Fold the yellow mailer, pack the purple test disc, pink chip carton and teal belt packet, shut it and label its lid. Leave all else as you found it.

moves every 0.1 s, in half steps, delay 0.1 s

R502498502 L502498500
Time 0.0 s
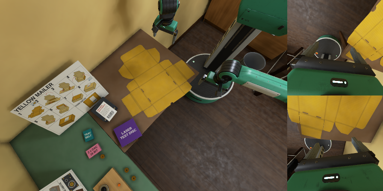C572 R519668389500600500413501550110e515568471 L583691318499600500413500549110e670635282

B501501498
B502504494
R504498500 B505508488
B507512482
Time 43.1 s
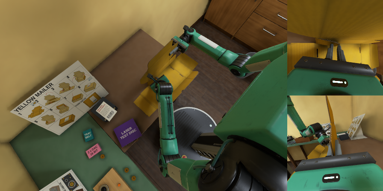C572 R526681373431485429428499569002e627675344 L508712343486578561579472554014e520679216

L509496461511522457500
hold
L504496498
hold
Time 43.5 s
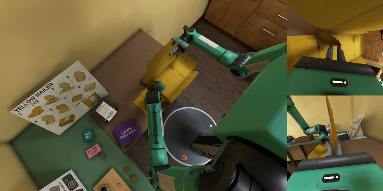C572 R526681373431486429428500569002e627675344 L510713336516573567575447540014e509675206

hold
hold
L488470467498498504540
L481442436493492510540
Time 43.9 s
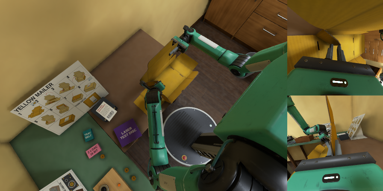C572 R526681373431486429428499569002e627675344 L510712336516573567575447540014e508675206

L488442423486484523540
L503464430481476539529
L520496441478470551500
L528522452478466555500
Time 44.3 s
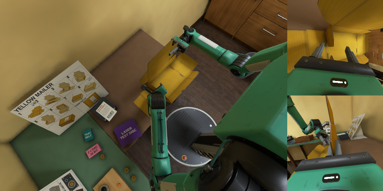C572 R526681373431486429428499569002e627675344 L508703322497580561577464552074e512674197

L526556468480468549500e596520509
L517578483485476537500
L500570506492486521500
L484542523
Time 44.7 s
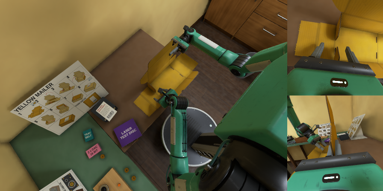C572 R526681373431485429428499569002e627675344 L512713315459580545571497570074e530678198

L475522534
L471520536
L469522536
L470520532
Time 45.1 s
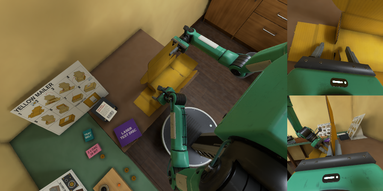C572 R526681373431486429428499569002e627675344 L508717322456579543569500572074e530679205

L481516519
hold
hold
hold
